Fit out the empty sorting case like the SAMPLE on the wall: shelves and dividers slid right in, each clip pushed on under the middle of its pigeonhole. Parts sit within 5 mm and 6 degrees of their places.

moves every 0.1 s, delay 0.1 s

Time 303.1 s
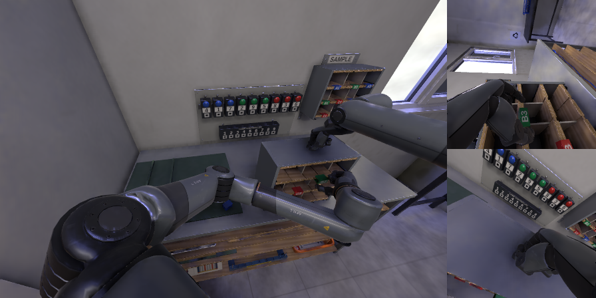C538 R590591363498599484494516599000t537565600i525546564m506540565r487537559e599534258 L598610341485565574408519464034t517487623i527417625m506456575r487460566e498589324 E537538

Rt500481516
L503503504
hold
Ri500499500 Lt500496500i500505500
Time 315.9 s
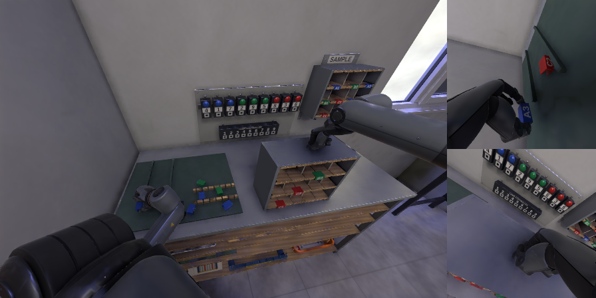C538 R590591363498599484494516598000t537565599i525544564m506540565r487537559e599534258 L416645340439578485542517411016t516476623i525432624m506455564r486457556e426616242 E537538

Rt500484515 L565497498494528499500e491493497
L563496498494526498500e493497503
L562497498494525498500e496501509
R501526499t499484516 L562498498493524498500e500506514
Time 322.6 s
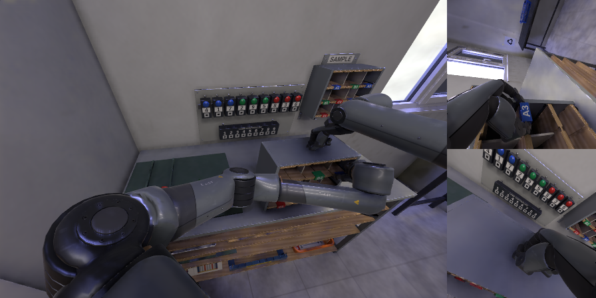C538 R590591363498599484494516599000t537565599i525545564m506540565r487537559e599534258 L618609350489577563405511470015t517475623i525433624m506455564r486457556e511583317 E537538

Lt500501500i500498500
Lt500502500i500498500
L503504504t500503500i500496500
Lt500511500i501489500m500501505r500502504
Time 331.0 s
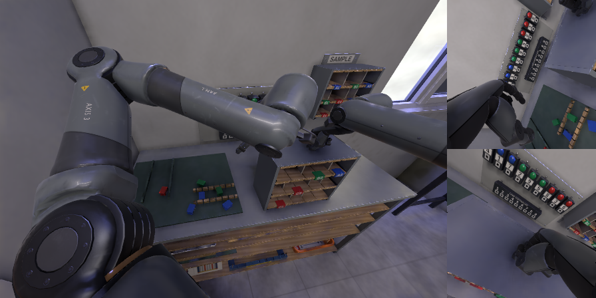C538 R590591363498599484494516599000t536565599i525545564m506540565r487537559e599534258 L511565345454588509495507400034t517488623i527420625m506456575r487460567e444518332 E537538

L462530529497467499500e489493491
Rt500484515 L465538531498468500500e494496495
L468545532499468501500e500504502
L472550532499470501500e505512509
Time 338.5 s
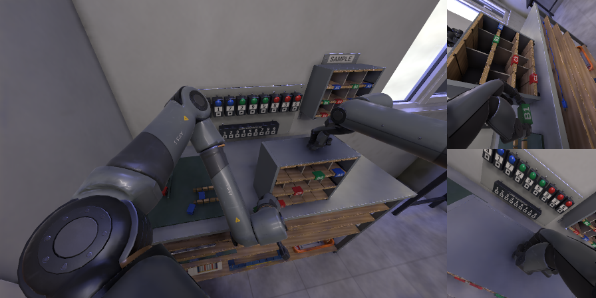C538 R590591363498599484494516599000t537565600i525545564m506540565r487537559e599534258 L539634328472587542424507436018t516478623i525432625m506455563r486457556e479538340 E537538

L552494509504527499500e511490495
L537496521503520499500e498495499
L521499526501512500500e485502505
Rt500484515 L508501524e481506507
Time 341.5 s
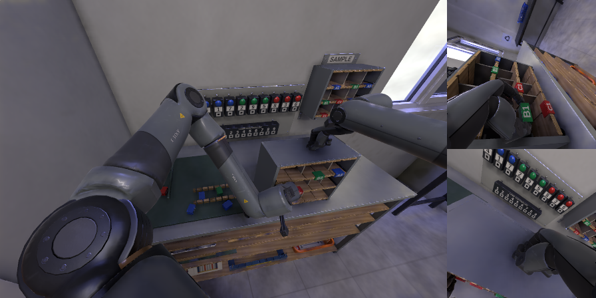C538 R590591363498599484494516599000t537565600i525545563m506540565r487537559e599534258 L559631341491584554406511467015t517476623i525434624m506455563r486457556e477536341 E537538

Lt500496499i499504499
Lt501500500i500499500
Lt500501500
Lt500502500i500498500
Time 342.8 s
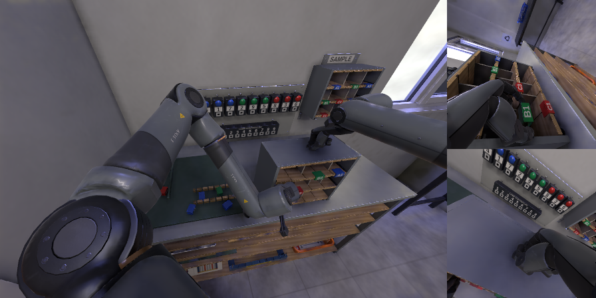C538 R590591363498599484494516599000t537565599i525545563m506540565r487537559e599534258 L559631341491584554406511467032t517487624i526421625m506456573r487460566e477536341 E537538

L502504501500499501500r500500502
Rt500483515 L503504495
L504503488
L506503488504498500500r500500499
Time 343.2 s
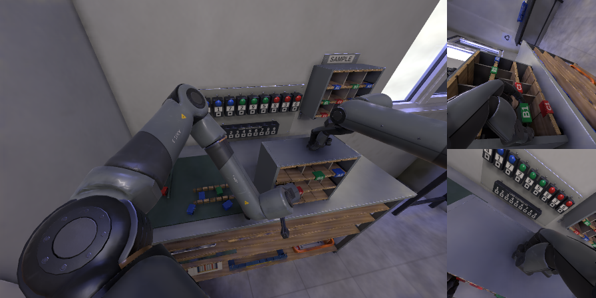C538 R590591363498599484494516598000t537564599i525545563m506540565r487537559e599534258 L559631339490583554406511467032t517487624i527420625m506456575r487460567e478537340 E537538

L507503492511496500500r500500499
Rt500484515 L507503496515495500500
L506504498516494499500e533513490
L505504499514495499500
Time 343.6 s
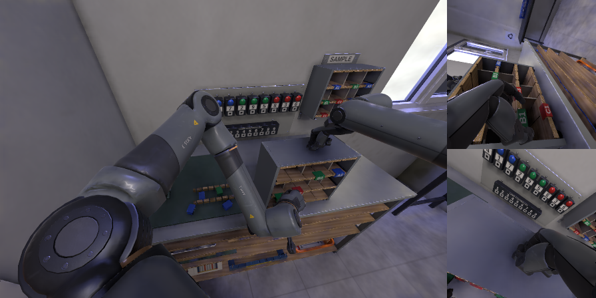C538 R590591363498599484494516598000t537564599i525545563m506540565r487537559e599534258 L560631334487573567408517464032t517487624i527420625m506456575r487460567e492542337 E537538

Ri500499500 L505503500510497500500
Rt499484516 L503503502505498500500
hold
hold
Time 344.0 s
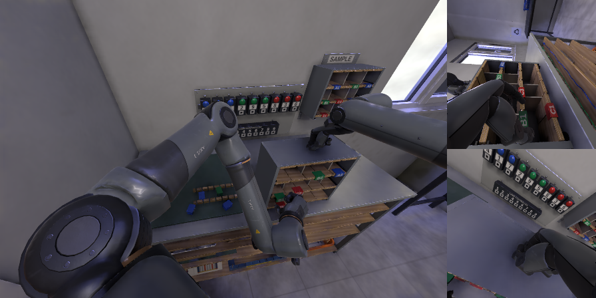C538 R590591363498599484494516598000t537565599i525545563m506540565r487537559e598534258 L561631333485564575410523462032t517487624i527420625m506456575r487460567e497545335 E537538

Ri500499500 Lt500499500i500501500
Lt500495500i499505500
hold
Rt500484515 Li499505500
Lt500496500i499505500
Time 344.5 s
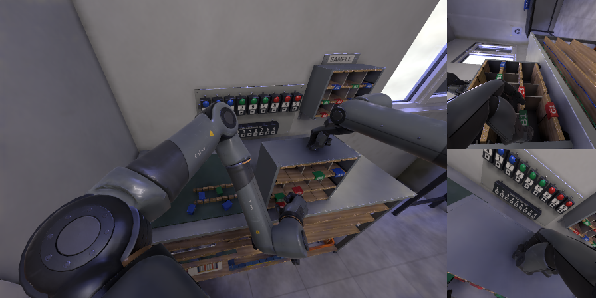C538 R590591363498599484494516598000t536565600i525545564m506540565r487537559e599534258 L561631333485564575410523462027t517483624i526424625m506456575r487460567e497545335 E537538

hold
Lt500496500i499505500
Lt500496500i499505500
Lt500496500
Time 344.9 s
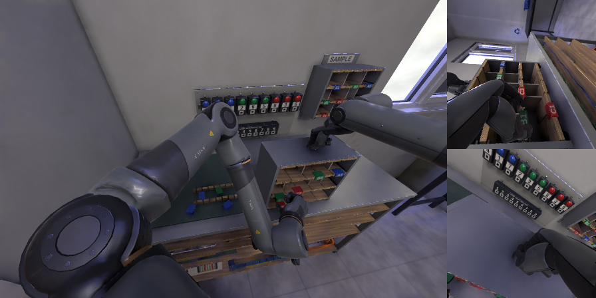C538 R590591363498599484494516598000t537565599i525544564m506540565r487537559e599534258 L561631333485564575410523462021t517480624i526429625m506456575r487460567e497545335 E537538

Lt500496500i499505500
Rt500485515 Lt500496500i500505500
Lt500496500i500505500
Lt500495500i500505500
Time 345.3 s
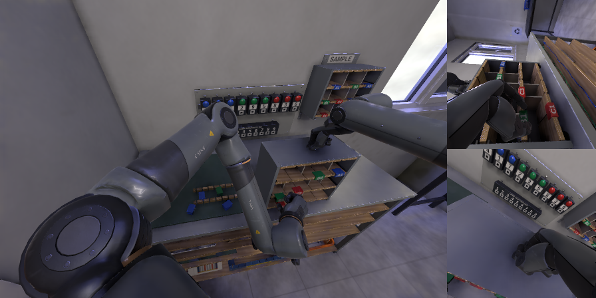C538 R590591363498599484494516598000t537565599i525544564m506540565r487537559e599534258 L561631333485564575410523462013t517475624i525435625m506456575r487460567e497545335 E537538

Lt500495500i500505500
Lt500495500i500505500
Lt500495500i500504500
Lt500495500i500503500
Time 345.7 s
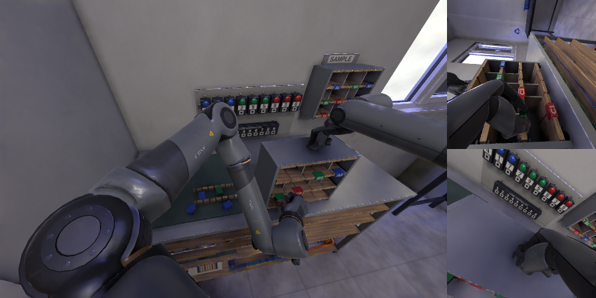C538 R590591363498599484494516598000t537565599i525544564m506540565r487537559e599534258 L561631333485564575410523462005t517470624i525441625m506456575r487460567e497545335 E537538

Lt500497500i500501500
Lt500496498i499505498r500500499
L502502505t500498500i500501500r500499500
L502502507r500500501
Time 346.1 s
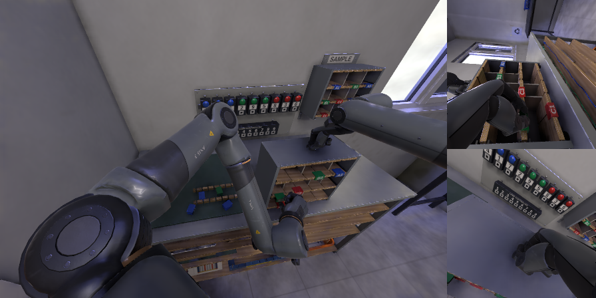C538 R590591363498599484494516598000t537565599i525544564m506540565r487537559e599534258 L561631333485564575410523462000t517465623i524444625m506456575r487460567e497545335 E537538

L501503510i500498501r500500501
L500503513
L500502515
L499502520
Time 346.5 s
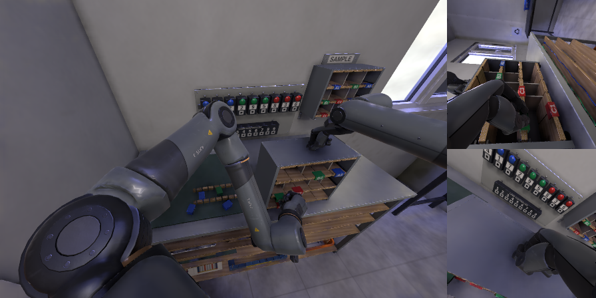C538 R589591363498599484494516599000t537565599i525545564m506540565r487537559e598534259 L561631335485564575410523463000t518464624i524445625m506456575r487460567e495544336 E537538

Rt500483516 L498503523i500498500
L498503525t496498499
R503526499 L498503523i500497501
L498503520t495497499i500496502
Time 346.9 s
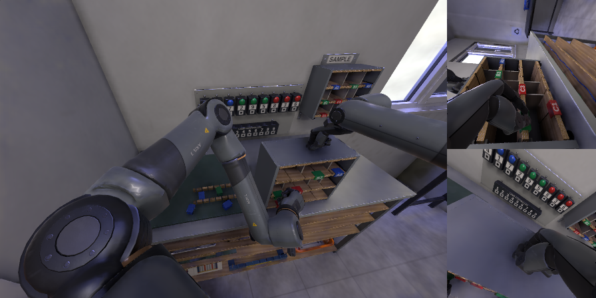C538 R589591363498599484494516598000t537566599i525545564m506540565r487537559e598534259 L560631339485565575410523463000t520465624i524446624m506456575r487460567e493544337 E537538

Rt500482516 L499503517i500495502
Ri500499500 L499504516t495496499
Ri500500499 Lt494496499i500494502
Rt500481516i500500499 Li501493502
Lt494495498
R502527499 L500504511t493495498i500492502
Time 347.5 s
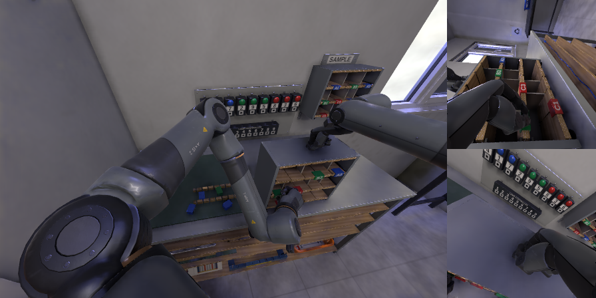C538 R590591363498599484494516599000t537566599i525545563m506540565r487537559e598534259 L560631340486565575410523463000t519465624i524446624m506456575r487460567e492544338 E537538

Rt499481517 L502503504501499501500t493496498i501492502e505499498
L502504492500504502500t493504498i501486501e506499497
L500506478499510504500t496513499i502482499e506497497
R502527498 L494508478498518507500t502519501e491498503
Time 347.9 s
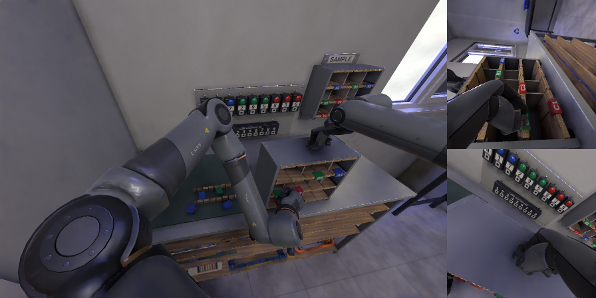C538 R590591363498599484494516599000t537564599i525545563m506540565r487537559e599534258 L560631336487564576408521466001t512463622i525435626m506456575r487460567e494543336 E537538

L488509490497525509500t505519501i501490499e463500514
L483512498496529510500e444502518
R503526498 L482511500495531511500e438502513
R503527498t500482516 L483511499495531511500e436502508
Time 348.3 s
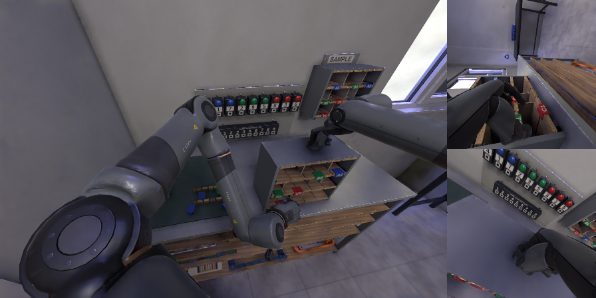C538 R590591363498599484494516599000t536565600i525545563m506540565r487537559e599534258 L555634329507567574400508502028t516483623i526423625m506456575r487460567e475543342 E537538

R502527498 L483511500496531511500t500501501e441499502
L483511500496531511500e453492497
L484511501495531511500
L483510502495531511500
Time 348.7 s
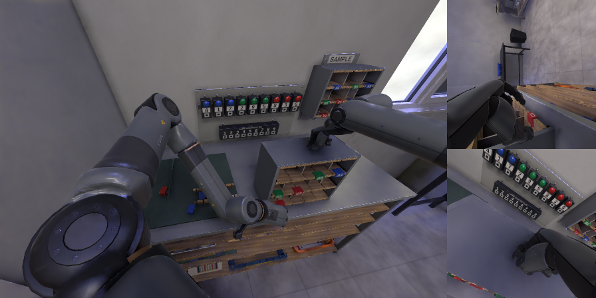C538 R590591363498599484494516599000t537565600i525545563m506540565r487537559e599534258 L548638327526573564409495542029t516485624i526422625m506456575r487460567e457542342 E537538

L483510502495531511500
L482510503495531511500
Rt500483516i500499500 L480509506496531511500
L479508508496530510500
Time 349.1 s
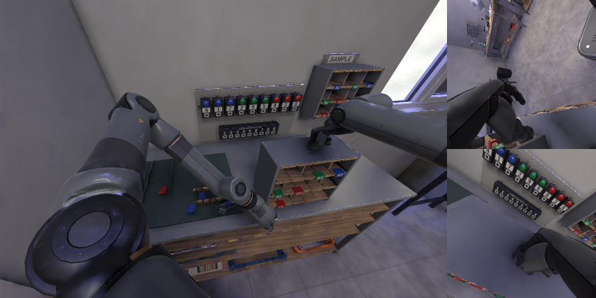C538 R590591363498599484494516599000t537565600i525545563m506540565r487537559e599534258 L541641325539581544440487579029t516485624i526422625m506456575r487460567e443543340 E537538

L480507508495531509500
L479505511495532509500
L477503514495531508500
L471499521494531506500
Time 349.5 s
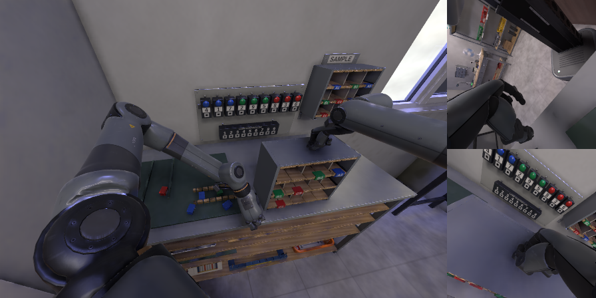C538 R590591363498599484494516599000t537565599i525545563m506540565r487537559e599534258 L531643326543588520484486598029t516485624i526422625m506456575r487460567e439547339 E537538

L466495528493532504500
L465493534493532503500
L467494537492532503500e516499505
L475499536492531505500e527504508
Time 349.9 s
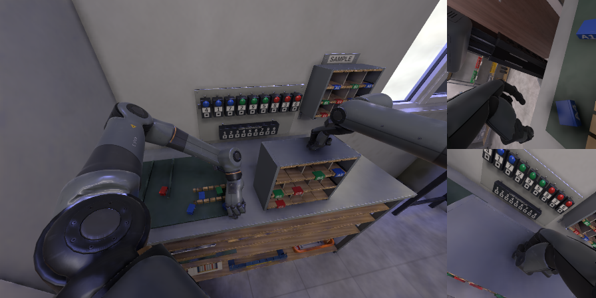C538 R590591363498599484494516599000t537565599i525545563m506540565r487537559e599534258 L516641335541591492532494595029t516485624i526422625m506456575r487460567e441547339 E537538

L484505531494531507500
L493508523496525507500
L499508516497518506500
L501506510498510504500
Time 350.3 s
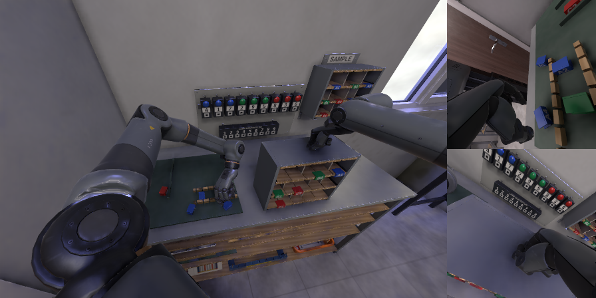C538 R590591363498599484494516599000t537565600i525545563m506540565r487537559e599534258 L506641345525591469569506573029t516485624i526422625m506456575r487460567e453550342 E537538

Rt500483515
hold
hold
L503506504500500500500
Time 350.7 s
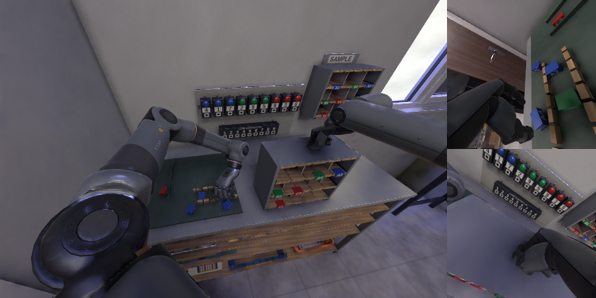C538 R590591363498599484494516599000t537565599i525545563m506540565r487537559e599534258 L506642347520592465575509566029t516485624i526422625m506456575r487460567e457552343 E537538

L502509503
L501514503500500500500
L501517503501499500500
L502518503
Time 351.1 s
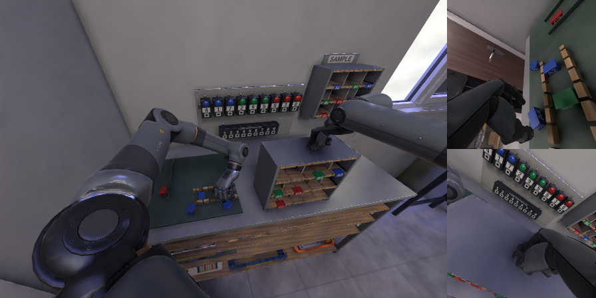C538 R590591363498599484494516599000t537565599i525545563m506540565r487537559e599534258 L505645347520592466575509566029t516485624i526422625m506456575r487460567e458553343 E537538

L503517503
L502514503
Rt500484515 L502510503
hold
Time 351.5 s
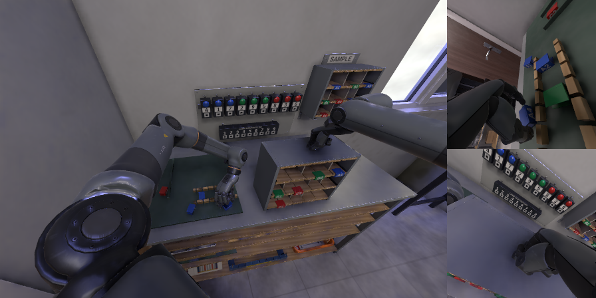C538 R590591363498599484494516599000t537565599i525545563m506540565r487537559e599534258 L505652347520592467574508567029t516485624i526422625m506456575r487460567e459557343 E537538

Ri500499500
Lt501497500i500502501
L502502504499500500500t501495500i500504501
Li499505500
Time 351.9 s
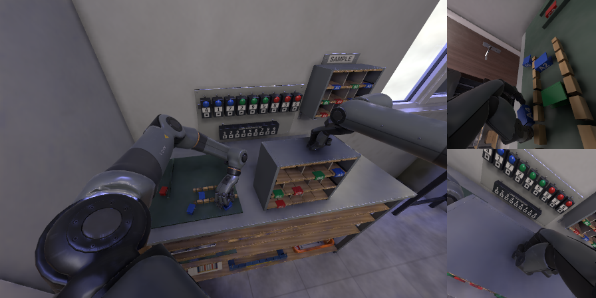C538 R590591363498599484494516599000t537565599i525545563m506540565r487537559e599534258 L505652347521592467574508567026t517483624i526424625m506456575r487460567e459557343 E537538

Lt500495500i499506500
Lt500495500i500506500
Li500506500
Ri500499500 Lt500496499i499505499r500500499
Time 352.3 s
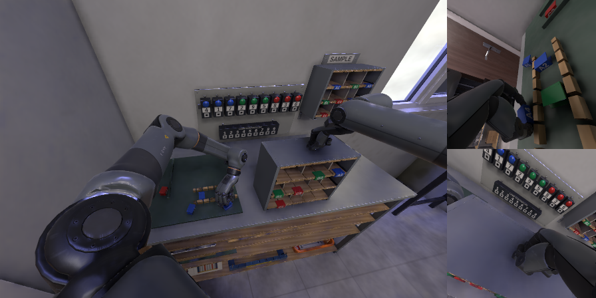C538 R590591363498599484494516599000t537565599i525545563m506540565r487537559e599534258 L505652347521592466574508567021t517479624i526428626m506456575r487460567e459557343 E537538

Lt501490498i499510497m500500497r500500497
Lt502485497i499514496
Lt502486497m500500497r500500497
Lt502485497i499513497m500500497r500500497
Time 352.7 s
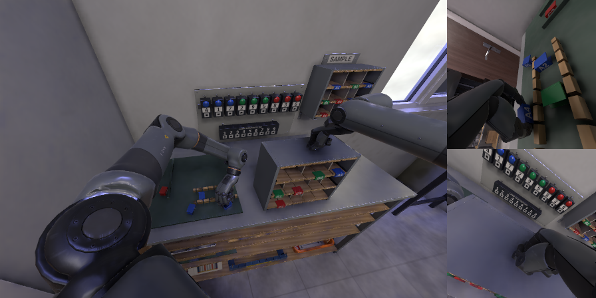C538 R590591363498599484494516599000t537565599i525544563m506540565r487537559e599534258 L505652347521592466574508567017t516477623i525431625m506456572r487460565e459557343 E537538

Lt502490498i499509498m500500497r500500497
Lt502495499i500505499m500500497r500500497
L502501503m500500497r500500497
L502495503m500500497
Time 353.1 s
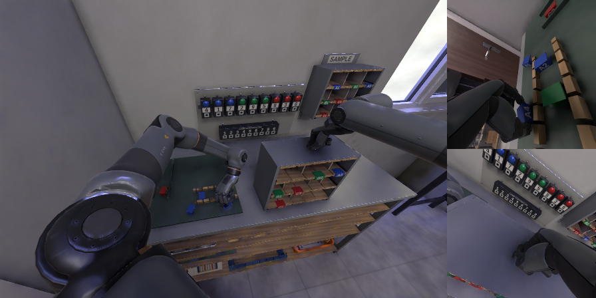C538 R590591363498599484494516599000t537565599i525544563m506540565r487537559e599534258 L505652347521592466574508567017t517477623i525431625m506456569r487460561e459557343 E537538

L503489503500499500500t501494499m500500497r500499498
L505487501500491500500
L507489500500481499500
L509496498499474498500e478493497
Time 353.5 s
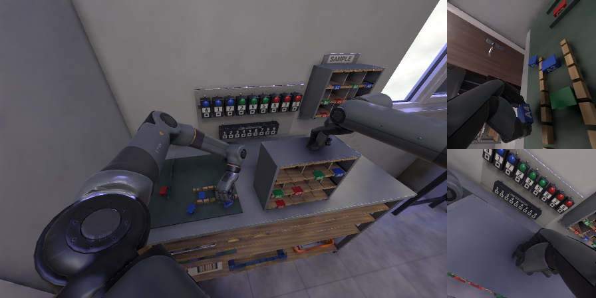C538 R590591363498599484494516599000t537565599i525544563m506540565r487537559e599534258 L506647346524592469567507574017t517477623i525431625m506456565r487459559e456555343 E537538

L512503496499470497500t501493499i500506499m500499500r500499499
L518505491500468497500t501492499i499508499m500499499
L522503487500467497500t501490498i499509498r500499499
Rt499485515 L527499483500467496500t501489498i499511497r500499499
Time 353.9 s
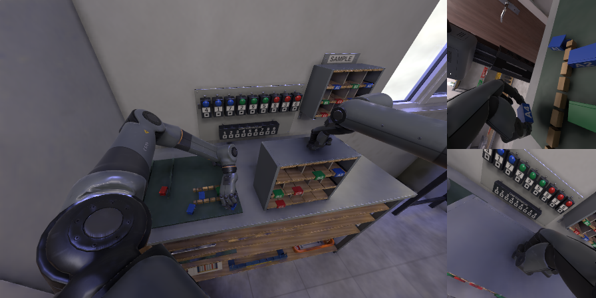C538 R590591363498599484494516599000t537565599i525544563m506540565r487537559e599534258 L513647343539591484528505596017t517477623i525431625m506455565r487458558e446553341 E537538

L531497479500468495500t502488498i499512497m500500499
L535496477500468495500t503486497i499513496
L539496477500467495500
L541497480500468496500
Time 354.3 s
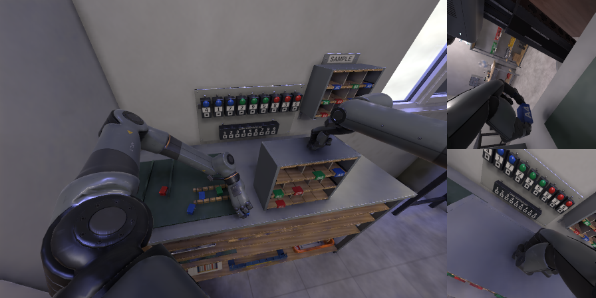C538 R590591363498599484494516599000t536565599i525544563m506540565r487537559e599534258 L526644333546588506480504598016t516476623i525432624m506455564r486457557e436551338 E537538

L542499484499468497500i499512497
Rt500485515 L544501489499467497500
L545503493499468497500
L546506497499468498500
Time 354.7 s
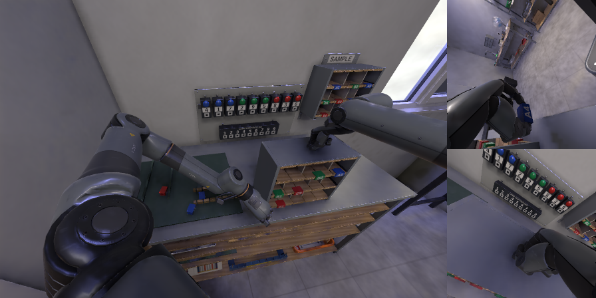C538 R590591363498599484494516599000t536565599i525544563m506540565r487537559e599534258 L543643327541587528436506577016t516476623i525432624m506455564r486457557e436554338 E537538

L548508501499467499500e539518510
L549509504498467499500e544524507
L548510507498468499500e547524504
L549511509498468499500
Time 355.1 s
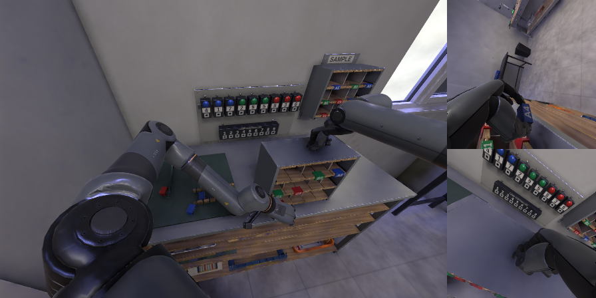C538 R590591363498599484494516599000t537565599i525544563m506540565r487537559e599534258 L562646327525587542408508537016t516476623i525432624m506455564r486457557e452562342 E537538

L550512510498468500500
L551513511498467500500
L549512512498469500500
Rt500484516 L537510519498476500500e543516483
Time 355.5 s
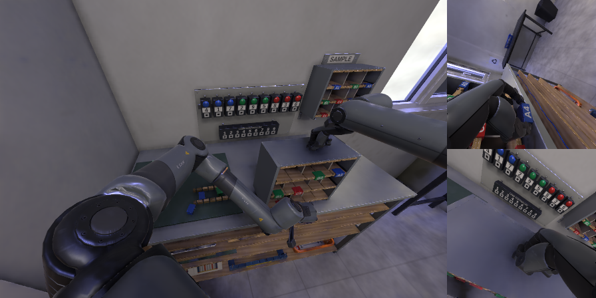C538 R590591363498599484494516599000t537565599i525544563m506540565r487537559e599534258 L582651331503589546401509490016t516476623i525432624m506455564r486457557e476573339 E537538

L523507527499483500500e526506489
L511504525500491500500
L504503517
L502503510t502489498i499510497
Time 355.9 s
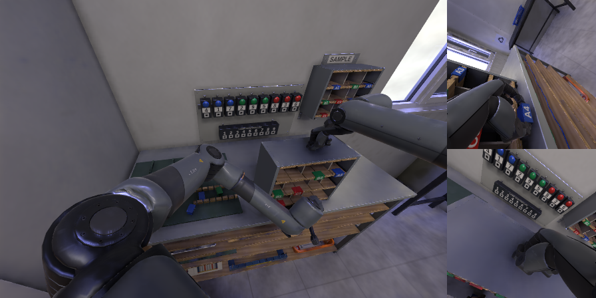C538 R590591363498599484494516599000t537565599i525544563m506540565r487537559e599534258 L589652339493589545405508469016t516476623i525432624m506455564r486457557e488577334 E537538

Rt500484515 Lt502494499i499506499r500500499
Lt502495499i500505499
Lm500500501r500500501
hold
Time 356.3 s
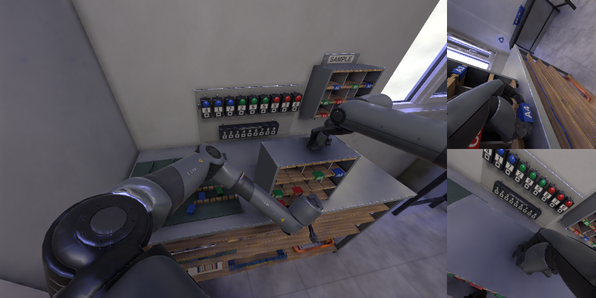C538 R590591363498599484494516599000t537565600i525544563m506540565r487537559e599534258 L589652340493589545405508469017t517477623i525432625m506455564r486457556e488577334 E537538

Lr500501501
L501503505
L501503508499499500500
L500504510
L500504511499499500500
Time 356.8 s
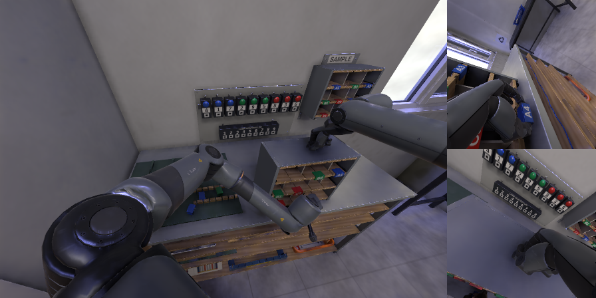C538 R590591363498599484494516599000t537565600i525544563m506540565r487537559e599534258 L589652342493589544406509468017t517477623i525432625m506455564r487458557e487577335 E537538

L500503512
L500503512500499500500
L501504511
L501503511
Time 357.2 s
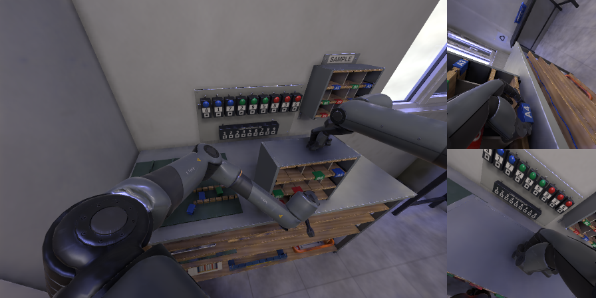C538 R590591363498599484494516599000t537565599i525544563m506540565r487537559e599534258 L588652345493589544406509467017t517477623i525432625m506455564r487458557e487577335 E537538

L500503512t501492499i500507498
Rt500483515 Lt500490499i499509498m500500499r500499500
Ri500500499 Lt501489498i499510498
Ri500500499 Lt501488497i499511497
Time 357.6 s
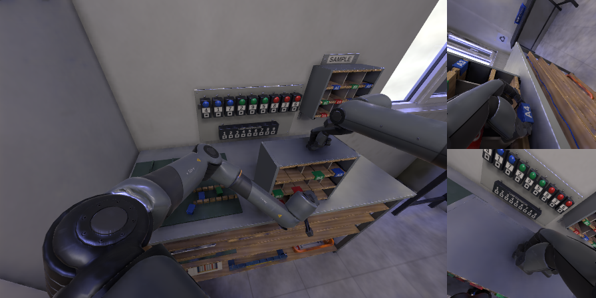C538 R589591363498599484494516599000t537565599i525545563m506540565r487537559e598534259 L588653345493589546406509468017t517477623i525432624m506455564r487458557e486577335 E537538

Ri500500499 Lt501486497i499513497
Lt500493499i499506499
Rt499482516 Lt500501500i500499500
Lt500501500
